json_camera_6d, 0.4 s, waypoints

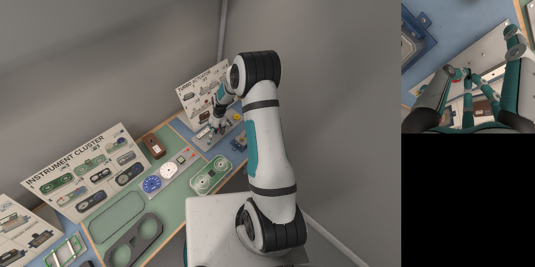R 93 -17 1031, 0 56 83, -69 -60 40, 7, tips 0 -12 146, 95 -31 142, 7 10 146, -7 9 145, -96 -31 142. Camera 1763, 0 -56 -83
{"arm": {"position": [0.093, -0.017, 1.031], "rotation": [-0.721, 0.573, -0.389, -0.693, -0.598, 0.403], "gripper": 0.007, "thumb": [0.000, -0.012, 0.146], "index": [0.095, -0.031, 0.142], "middle": [0.007, 0.010, 0.146], "ring": [-0.007, 0.009, 0.145], "little": [-0.096, -0.031, 0.142]}}

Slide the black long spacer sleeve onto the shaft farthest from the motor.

{"arm": {"position": [0.149, -0.057, 0.982], "rotation": [-0.721, 0.572, -0.390, -0.693, -0.597, 0.404], "gripper": 0.000, "thumb": [0.000, -0.005, 0.142], "index": [0.089, -0.029, 0.145], "middle": [0.004, 0.004, 0.142], "ring": [-0.004, 0.006, 0.143], "little": [-0.090, -0.029, 0.145]}}
